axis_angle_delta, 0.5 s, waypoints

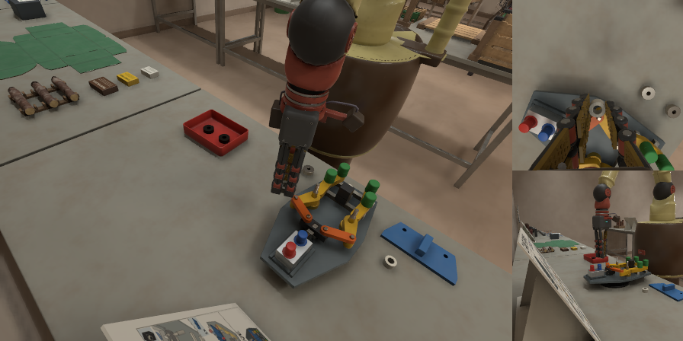R 545 100 121, 1 0 -100, -91 -41 -1, 22. Base. Camera 888 255 504, -60 -39 -70, -61 79 8

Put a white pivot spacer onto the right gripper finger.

position: -5.2 4.9 1.7; rotation: 0.00 0.04 1.00 14.9; gripper: 1.1
base: 0.0 0.0 0.0
